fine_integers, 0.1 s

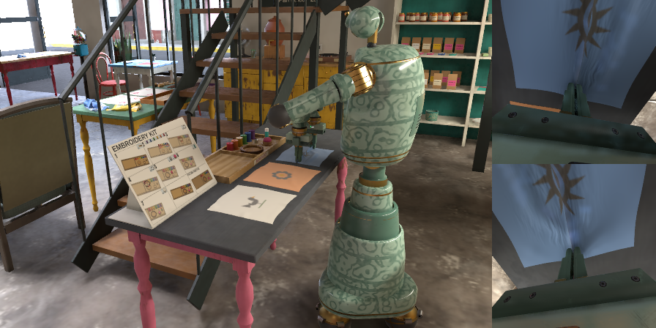R 325 -109 853, 0 0 -100, 100 0 0, 2. L 323 102 853, 0 0 -100, -100 0 0, 2. Base. Camera -313 1868 1520, 43 -83 -35, -89 -45 -2
32533,-10887,85324,22143,22239,-10,211,32334,10178,85343,-22239,22155,-2,206,0,0,0

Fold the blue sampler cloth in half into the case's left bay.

32490,-10930,85083,22160,22231,-56,0,32372,10177,85305,-22257,22153,14,1206,0,-2,-4
